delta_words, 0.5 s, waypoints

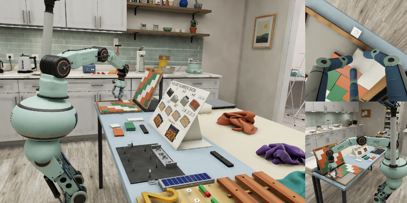R -282 384 1888, -18 98 -5, 93 18 33, 35, tips 0 -17 143, 28 10 146, -28 8 146. Base. Camera 1232, 1 21 98, 100 -3 0

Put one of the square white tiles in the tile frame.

R right 2 down 11 close 15t500500500i483496494m518498494 B500500500
